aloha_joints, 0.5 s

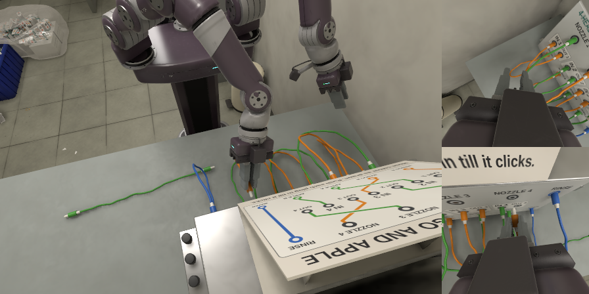R joints -35 52 -8 89 125 -37 -107, 586 42 1055, 57 -20 -80, 0 -97 24, 14. L joints 15 14 8 127 96 -20 -65, 431 367 1098, 36 45 -82, 78 -63 0, 25. Torso joints 782. Base. Camera 780 -62 1625, -48 9 -87, 25 97 -4
[0.261, 0.239, 0.136, 2.215, 1.675, -0.351, -1.142, 0.27, -0.607, 0.903, -0.133, 1.551, 2.173, -0.637, -1.864, 0.15, 0.782, 0.000, 0.000, 0.000]

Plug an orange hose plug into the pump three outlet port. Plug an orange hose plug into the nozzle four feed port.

[0.259, 0.242, 0.135, 2.213, 1.679, -0.355, -1.143, 0.27, -0.602, 0.906, -0.133, 1.546, 2.171, -0.634, -1.865, 0.00, 0.782, 0.000, 0.000, 0.000]
